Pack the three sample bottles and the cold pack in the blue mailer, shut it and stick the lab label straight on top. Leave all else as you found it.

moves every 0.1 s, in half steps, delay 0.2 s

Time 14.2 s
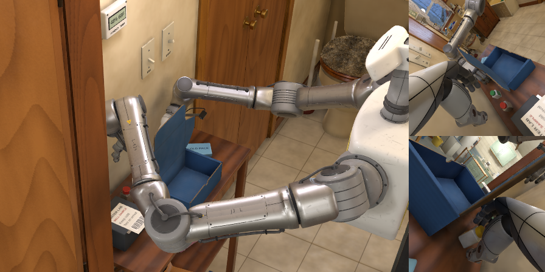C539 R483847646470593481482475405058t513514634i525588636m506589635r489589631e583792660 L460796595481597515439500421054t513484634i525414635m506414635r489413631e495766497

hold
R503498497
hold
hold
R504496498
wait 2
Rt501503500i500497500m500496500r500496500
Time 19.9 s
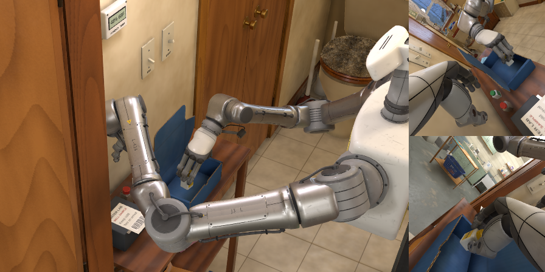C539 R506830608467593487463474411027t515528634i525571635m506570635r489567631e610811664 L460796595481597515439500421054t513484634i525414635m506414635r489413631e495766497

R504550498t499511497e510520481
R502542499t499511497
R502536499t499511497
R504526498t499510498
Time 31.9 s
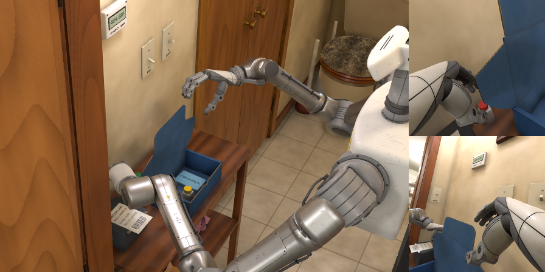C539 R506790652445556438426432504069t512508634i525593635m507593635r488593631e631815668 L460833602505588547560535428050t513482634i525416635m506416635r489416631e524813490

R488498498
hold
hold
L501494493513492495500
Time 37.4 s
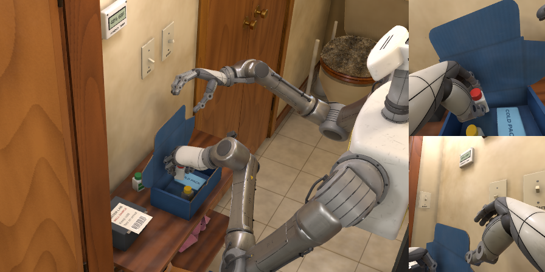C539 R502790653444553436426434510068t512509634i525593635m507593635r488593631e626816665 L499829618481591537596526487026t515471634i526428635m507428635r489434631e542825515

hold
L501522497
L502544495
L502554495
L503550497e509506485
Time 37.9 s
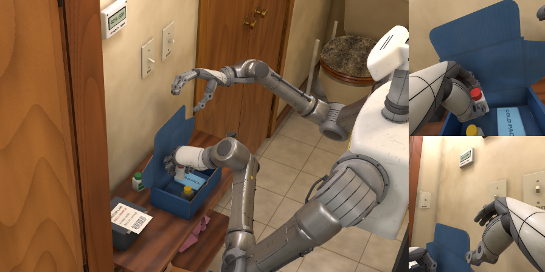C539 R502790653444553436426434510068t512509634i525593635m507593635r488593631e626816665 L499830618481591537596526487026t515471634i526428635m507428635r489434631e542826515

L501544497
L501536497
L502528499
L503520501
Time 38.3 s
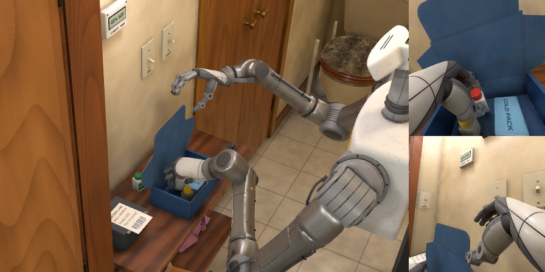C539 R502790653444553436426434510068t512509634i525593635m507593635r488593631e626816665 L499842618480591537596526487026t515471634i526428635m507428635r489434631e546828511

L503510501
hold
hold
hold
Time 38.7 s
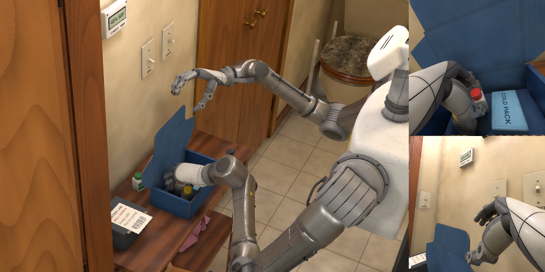C539 R502790653444553436426434510068t512509634i525593635m507593635r488593631e626816665 L499846618480591537596526487026t515471634i526428635m507428635r489434631e547828511

L501498497t501494499i499503499m500502499
L501496497t500501500i500501500m500501500
L503494497i500499500m500499500r500499500
L503490497
L503482497501502502500t500500499i500499500m500498500r500498500
L502472495t500501500i500498500r500498500
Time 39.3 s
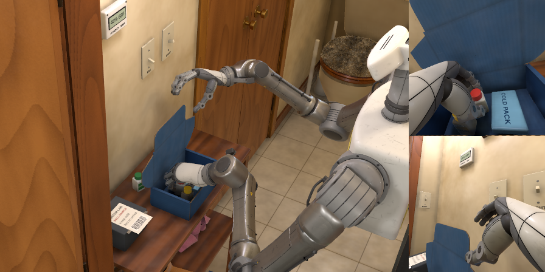C539 R502790653444553436426434510068t512509634i525593635m507593635r488593631e626816665 L499846618481591537596526487029t515473634i526427636m507428635r489434631e547828511

L505460491500504504500t499504500i500495500m500495500r500494500
L508448488500506504500t499507500i500492500m500492500r500490500e480490493
L510432477499512507500t499508500i500492500m500491500r500489500e468486481
L506418463496520510500r500489500e458480465
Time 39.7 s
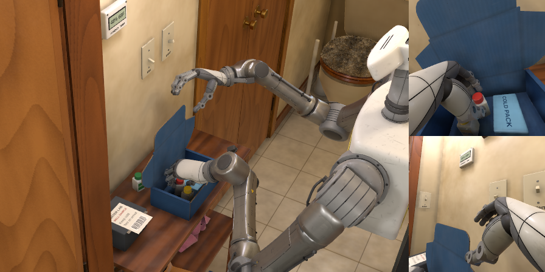C539 R502790653444553436426434510068t512509634i525593635m507593635r488593631e626816665 L500841618480591537595527485033t515474634i526425636m507425635r489431631e546828511

L494412442493534514500i499497500e439466434
L479408428490544517500e421446407
L465416424488552518500e411426387
L453426426485554517500e410406381
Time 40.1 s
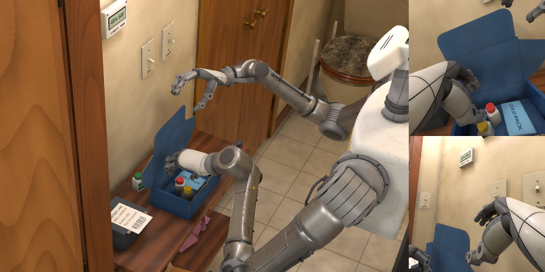C539 R502790653444553436426434510068t512509634i525593635m507593635r488593631e626816665 L501825611479590538590533471049t513481634i525417636m507416635r489417631e538824503

L442436437485554515500e413388387
L434444449483554516500
L425458466483554516500
L417470478485554515500
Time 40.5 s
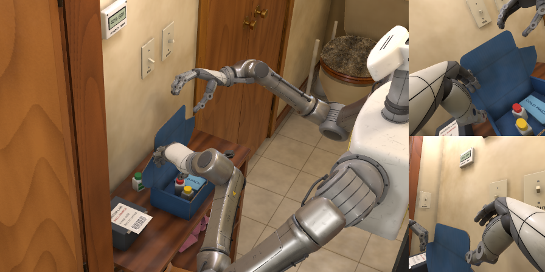C539 R502790652444553436426434510068t512509634i525593635m507593635r488593631e626816665 L492810597481591536568538438049t513482634i525416636m507416635r489416631e520806480

L417486493485554515500
L420500505486550514500
L431514517487546512500
L446524526489542511500
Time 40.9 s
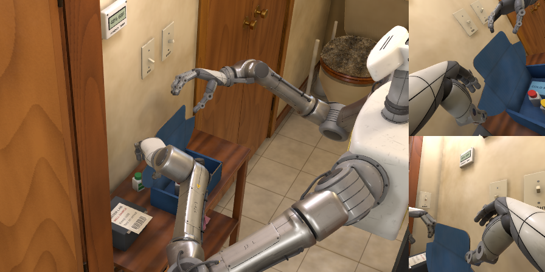C539 R502790652444553436426434510068t512509634i525593635m507593635r488593631e626816666 L476805592483594531534535413049t513482634i525416636m507416635r489416631e507780468

L461530536492538512500
L474536541494536511500
L485540547495534509500
L492542549495532509500
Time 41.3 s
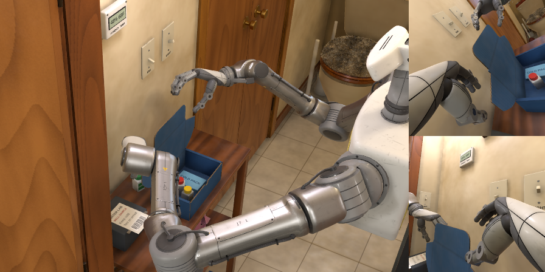C539 R501790652444553436426434510068t512509634i525593635m507593635r488593631e626816665 L464810597485595528503529404049t513482634i525416636m507416635r489416631e498763475

L498544548495534509500
L501546549497536508500
L505550550499538509500
L510554550499540509500
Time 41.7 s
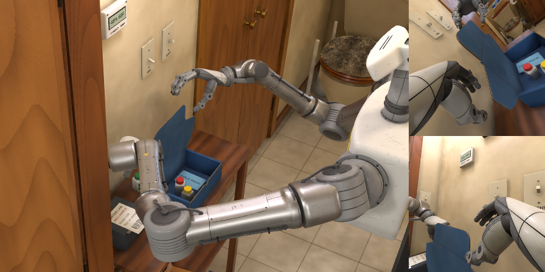C539 R501790652444553436426434510068t512509634i525593635m507593635r488593631e626816665 L462819607486595528478525406049t513482634i525416636m507416635r489416631e495761490

L511554543500538511500
L513550536502534510500
L509532518500522506500
hold
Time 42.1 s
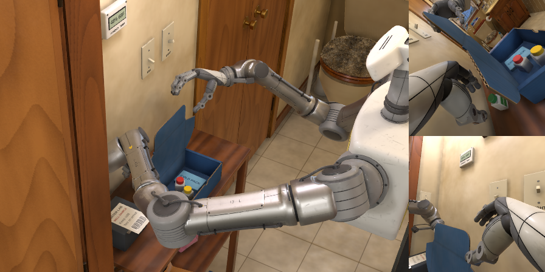C539 R501790652444553436426434510068t512509634i525593635m507593635r488593631e626816665 L463830617489594531452522415049t513482634i525416636m507416635r489416631e497770507

hold
hold
hold
L502498499
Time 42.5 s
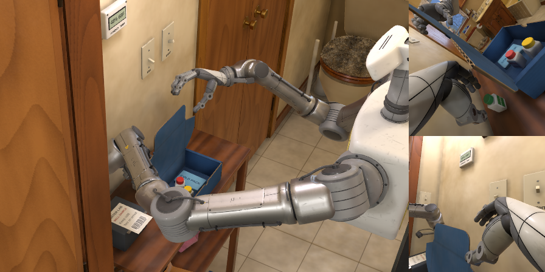C539 R502790652444553436426434510068t512509634i525593635m507593635r488593631e626816665 L464835620489594533443521420049t513482634i525416636m507416635r489416631e498773513

L503498501
hold
hold
hold
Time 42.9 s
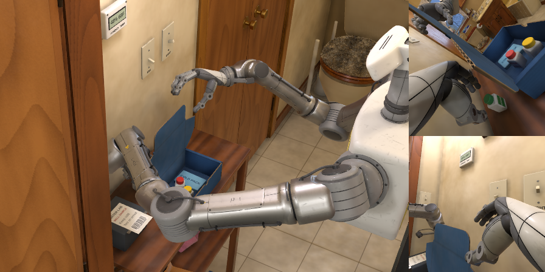C539 R502790653444553436426434510068t512509634i525593635m507593635r488593631e626816665 L464835620489594532443521420049t513482634i525416636m507416635r489416631e498773513

L502502506507508506500
L503510514512516513500
L507530512507518512500
L511548506499518507500
L513552499495518504500
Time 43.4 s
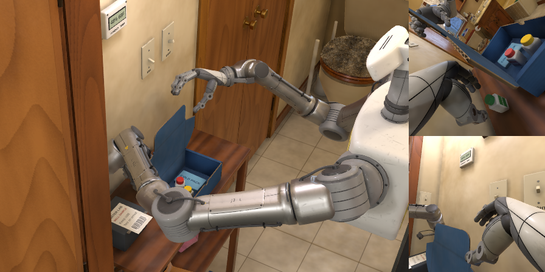C539 R502790652444553436426434510068t512509634i525593635m507593635r488593631e626816665 L464836622487592537438522424049t513482634i525416636m507416635r489416631e499775515

L514546497494516502500
L510526494
L507508495498504501500
hold
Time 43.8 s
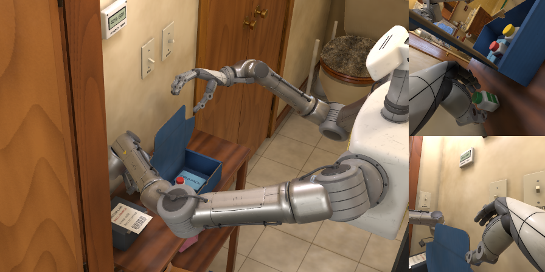C539 R502790653444553436426434510068t512509634i525593635m507593635r488593631e626816665 L466846623489592537429518432049t513482634i525416636m507416635r489416631e502779522

L501496497
hold
Lt500497500i500502500m500502500r500502500
Lt501494500i500505500m500505500r500505500
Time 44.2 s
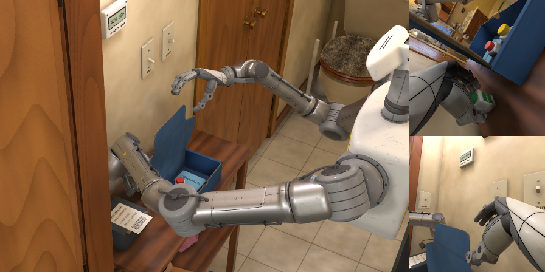C539 R502790652444553436426434510068t512509634i525593635m507593635r488593631e626816665 L466847622489593536427517434049t513482634i525416636m507416635r489416631e503780523

Lt501491500i500509500m500509500r500509500
Lt502490500i500510500m500510500r500510500
Lt500497500i500501500m500501500r500505500
Lt500496499i500503499m500501499r500505500
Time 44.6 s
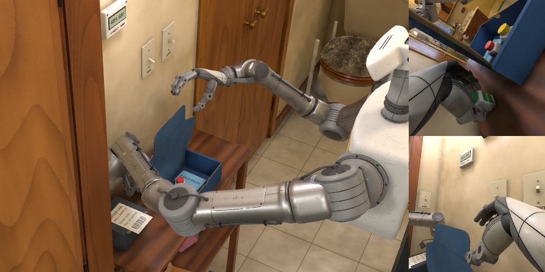C539 R502790653444553436426434510068t512509634i525593635m507593635r488593631e626816665 L466847622489593536427517434039t514476634i525421636m507421635r489421631e503780523

Lt500492498i500505499m499503499
Lt501489498i500508499m499505499r500503500
L500494496500498500500t500491498r500503500e499490507
L493476488497490499500t500491498m500504499
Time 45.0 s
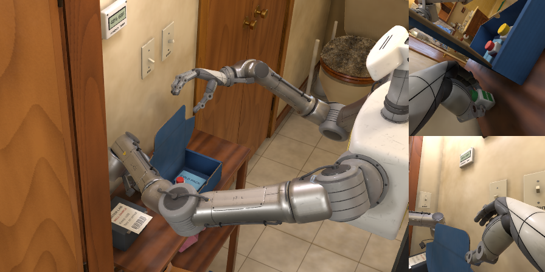C539 R502790653444553436426434510068t512509634i525593635m507593635r488593631e626816665 L466847622489593536427517434027t515470633i525427635m506426635r489429631e503780523

L482454477494480496500t500490498i499506498r500502500
L475432460491468495500t500490498m500504499
L474420446490460497500t500490497
L480416435493458499500t500490497
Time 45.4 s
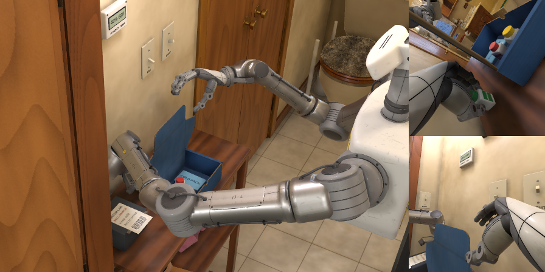C539 R502790653444553436426434510068t512509634i525593635m507593635r488593631e626816665 L464843620488593533432517428026t515470634i525428635m506426635r489432631e500776519

L487418432496460500500t500490497e480434402
L495424429497462499500t500490498
L500428426498462501500t500490498
L507434428498464501500t500490498
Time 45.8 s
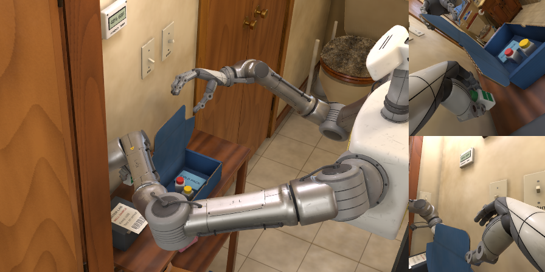C539 R502790652444553436426434510068t512509634i525593635m507593635r488593631e626816665 L459827608480595523456513411026t515470634i525428635m506427635r489432631e495764498

L514438429499464503500t500490497
L527446433499464503500t500490497
L541454442499464503500t500490497
L562468457500464504500t500490498
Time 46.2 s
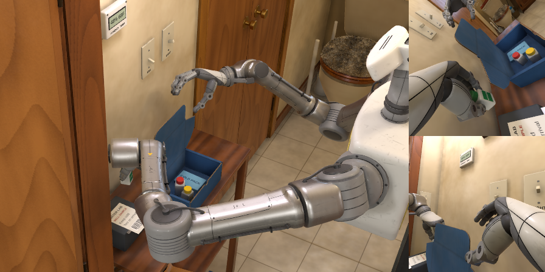C539 R502790652444553436426434510068t512509634i525593635m507593635r488593631e626816665 L459813593474595516480511403026t515470634i525428635m506427635r489432631e495753479

L583486475502462504500t500490498
L597510504504460505500t500490498
L602530532504456505500t500490497
L597548558506454504500t500490497
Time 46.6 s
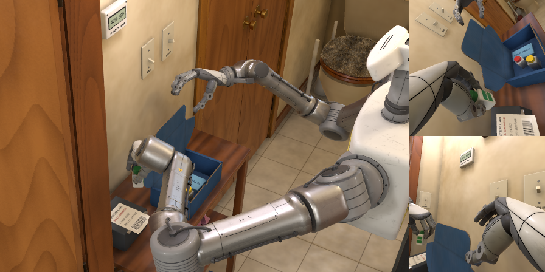C539 R502790652444553436426434510068t512509634i525593635m507593635r488593631e626816665 L471806583468594509506511401026t515470634i525428635m506427635r489432631e500756467

L583562572506452504500t500490497
L561572581504452505500t500490498
L543574580502454504500t500490498
L524564564501462502500t500490498
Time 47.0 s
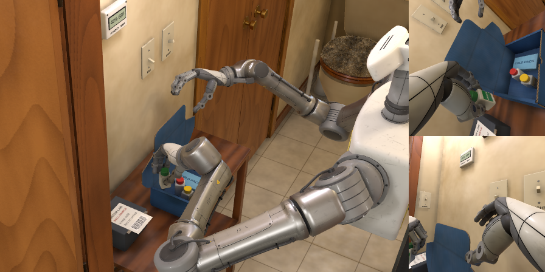C539 R501790652444553436426434510068t512509634i525593635m507593635r488593631e626816665 L491816594463593501540517410026t515470634i525428635m506427635r489432631e504786488

L508552542498472501500t500490497e525542576
L499530520498484501500t500490497e510516541
Lt499490497
L502500499500500500500t499490498
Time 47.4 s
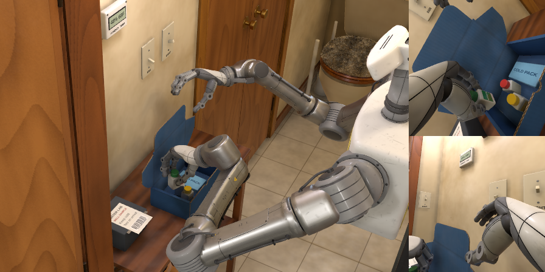C539 R502790653444553436426434510068t512509634i525593635m507593635r488593631e626816665 L495827605463593493560518422026t515470634i525428635m506427635r489432631e509796503

L501498497t499490498
L501502497t499490498
L499522498t499489497
L499544498t499489497
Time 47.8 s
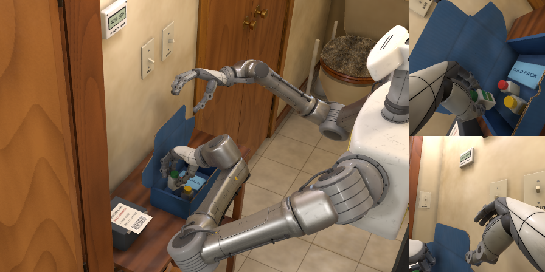C539 R502790652444553436426434510068t512509634i525593635m507593635r488593631e626816665 L494829606463593491561517423026t515470634i525428635m506427635r489432631e509796504

L499554498t499490497
L501552497t499490497
L501544497t499490497
L502534499t499490497
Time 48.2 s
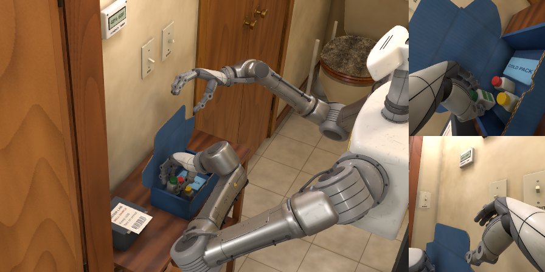C539 R502790653444553436426434510068t512509634i525593635m507593635r488593631e626816666 L494836606463593491561517423026t515470634i525428635m506427635r489432631e512800504

L502526499t499490498e504504498
L503522497t499490498
Lt499490498
L501502497t499490497
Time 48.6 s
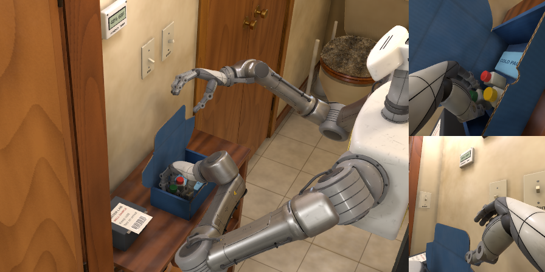C539 R502790653444553436426434510068t512509634i525593635m507593635r488593631e626816665 L494845606463592491561517423026t515470634i525428635m506427635r489432631e514803503

Lt499490497
Lt499490497
Lt499492498i500504499m500503499
Lt500497500i500501500m500501500
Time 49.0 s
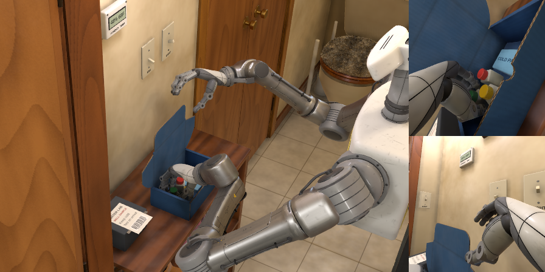C539 R502790653444553436426434510068t512509634i525593635m507593635r488593631e626816665 L494846606463593491561517423026t515470634i525428635m506427635r489432631e514803503

L502496499t500501500i500499500m500499500
L502492499502500499500r500499500
L502490499t500501500i500499500m500499500r500498500
L504484498504498500500i500499500m500499500r500498500
L504478500505496502500t500503500i500497500m500497500r500496500
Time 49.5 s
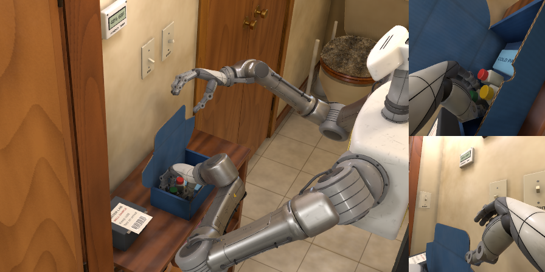C539 R502790653444553436426434510068t512509634i525593635m507593635r488593631e626816665 L494846606463593492561517423029t515472634i525427635m506426635r489432631e514803503

L509468501508494499500
L516458502510494498500
L528450510515492494500t500502500r500496500
L540448518519490488500i500499500r500494500e508508519
